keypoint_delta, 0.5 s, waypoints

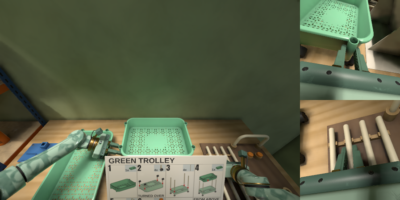R 377 628 284, 0 67 74, 100 1 0, 14. L -155 572 308, 90 44 0, 0 0 -100, 21. Base. Head 0 38. Camera 1456, 0 61 79, 100 0 0

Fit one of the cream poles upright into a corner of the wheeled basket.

R506347534487510484455525474 L500500500500501522500501479 B500500500
